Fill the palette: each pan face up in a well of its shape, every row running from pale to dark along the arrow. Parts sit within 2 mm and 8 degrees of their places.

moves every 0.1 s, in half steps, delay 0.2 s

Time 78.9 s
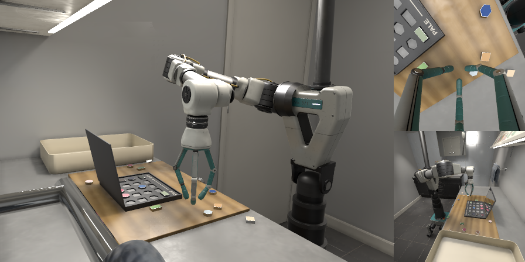C511 R505586441500600500585500447032t500478700i519511699m480511699e484494529

R530512492
hold
hold
hold
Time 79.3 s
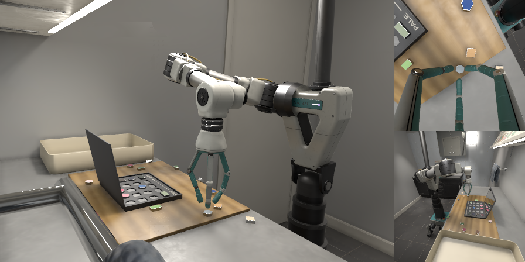C511 R512587440500600500584500446032t500478700i519511699m480511699e485494525

hold
R500520498502502500500
R500538498
R500544498
R502534500
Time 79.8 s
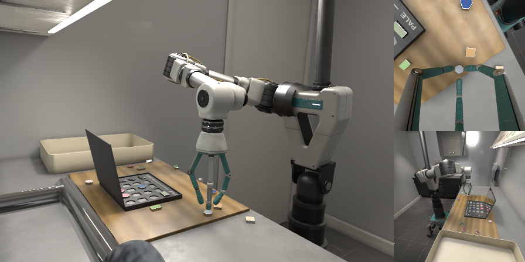C511 R512589440500600500584500446032t500478700i519511699m480511699e485494525

hold
hold
hold
R502500498t500504500i499499501m502499501
